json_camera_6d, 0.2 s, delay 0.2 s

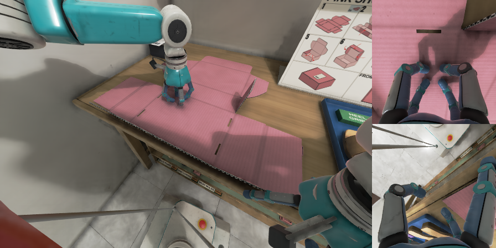R 206 169 209, 21 70 68, 49 -68 55, 43, tips 0 -28 111, 96 0 109, 0 28 111, -96 0 108. L -27 -92 453, 0 61 79, -28 -76 59, 31, tips 0 24 120, 21 0 120, 0 -21 119, -21 0 120. Base. Head 22 51. Camera 307, 0 -63 -78
{"right": {"position": [0.206, 0.169, 0.209], "rotation": [-0.848, -0.214, 0.485, 0.486, -0.680, 0.549], "gripper": 0.043, "thumb": [0.000, -0.028, 0.111], "index": [0.096, 0.000, 0.109], "middle": [0.000, 0.028, 0.111], "ring": [-0.096, 0.000, 0.108]}, "left": {"position": [-0.027, -0.092, 0.453], "rotation": [-0.961, 0.218, -0.169, -0.276, -0.760, 0.589], "gripper": 0.031, "thumb": [0.000, 0.024, 0.120], "index": [0.021, 0.000, 0.120], "middle": [0.000, -0.021, 0.119], "ring": [-0.021, 0.000, 0.120]}, "base": [0.000, 0.000, 0.000], "head": [0.389, 0.894]}

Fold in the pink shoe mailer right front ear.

{"right": {"position": [0.221, 0.125, 0.234], "rotation": [-0.850, -0.216, 0.481, 0.484, -0.680, 0.550], "gripper": 0.043, "thumb": [0.000, -0.028, 0.111], "index": [0.096, 0.000, 0.109], "middle": [0.000, 0.029, 0.111], "ring": [-0.096, 0.000, 0.109]}, "left": {"position": [-0.027, -0.078, 0.464], "rotation": [-0.963, 0.211, -0.170, -0.271, -0.747, 0.607], "gripper": 0.044, "thumb": [0.000, 0.029, 0.123], "index": [0.029, 0.000, 0.123], "middle": [0.000, -0.029, 0.123], "ring": [-0.029, 0.000, 0.123]}, "base": [0.000, 0.000, 0.000], "head": [0.386, 0.894]}
